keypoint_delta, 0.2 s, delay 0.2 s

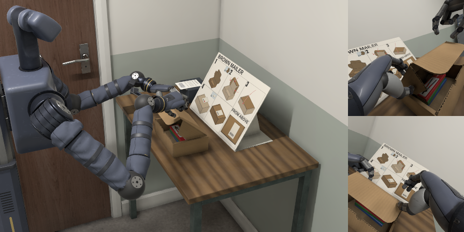R 15 936 1696, 30 84 45, 70 -52 49, 36, tips 15 22 125, 23 72 125, 6 72 125, -10 40 66, -21 39 59. L -5 1022 1876, 45 73 -52, -80 58 13, 36, tips 15 -21 125, 24 -72 125, 6 -73 125, -10 -40 66, -21 -40 59. Base. Camera 1140, 0 49 87, 100 0 0

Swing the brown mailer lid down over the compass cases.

R446512581530502463532508446t500500500i500500500m500500500r500500500l500500500 L500501500504497499497502500t501499500i500503500m500500500r500500499l500500500 B500500500
